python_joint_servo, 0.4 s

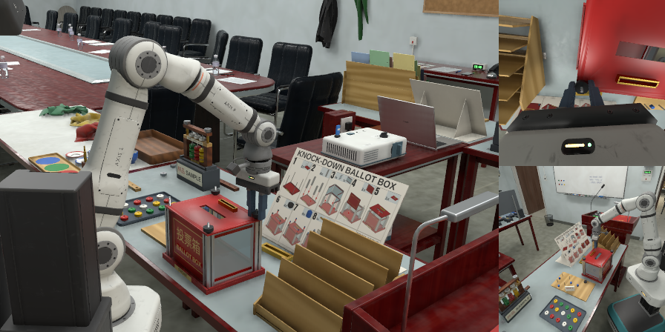R joints 52 13 114 0 53 167, 331 -351 181, 0 0 -100, 64 77 0, 24. Torso joints 447. Base. Camera -964 -350 755, 95 1 -32, 2 -100 2
arm.servo_j([0.914, 0.226, 1.996, 0.000, 0.922, 2.916])
arm.gripper.move(0.024)
torso.move(0.447)
base.move(0.000, 0.000, 0.000)

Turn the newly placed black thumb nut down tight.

arm.gripper.move(0.039)
